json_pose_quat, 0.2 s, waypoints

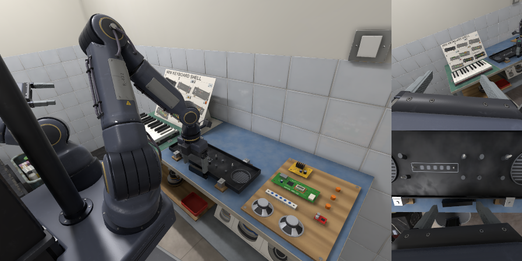R 341 -163 37, 1 0 -100, -15 -99 0, 88. L 216 487 297, 87 -44 -22, -49 -78 -38, 110. Base. Camera -137 -533 546, 70 51 -51, 54 -84 -10
{"right": {"position": [0.341, -0.163, 0.037], "rotation": [0.002, 0.997, -0.077, 0.003], "gripper": 0.088}, "left": {"position": [0.216, 0.487, 0.297], "rotation": [0.023, 0.708, -0.327, 0.626], "gripper": 0.110}, "base": [0.000, 0.000, 0.000]}

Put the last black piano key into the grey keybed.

{"right": {"position": [0.341, -0.164, 0.031]}, "left": {"position": [0.216, 0.487, 0.296], "rotation": [0.022, 0.707, -0.328, 0.626]}, "base": [0.000, 0.001, 0.000]}
